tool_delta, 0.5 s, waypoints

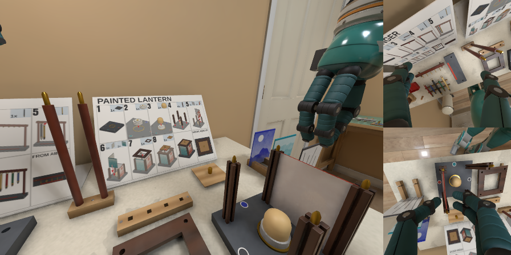R 215 70 195, -11 99 -4, -92 -12 -37, 21, tips 0 -20 145, 12 18 146, -12 18 146. L -394 -85 246, 0 100 -1, 100 0 -7, 126, tips 0 75 145, 12 -74 147, -12 -74 147. Base. Camera 291, 0 29 96, 100 0 0

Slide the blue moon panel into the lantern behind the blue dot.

R500501495501501501501t500499500i500501500m500501500 L500501500499501501500 B499497506
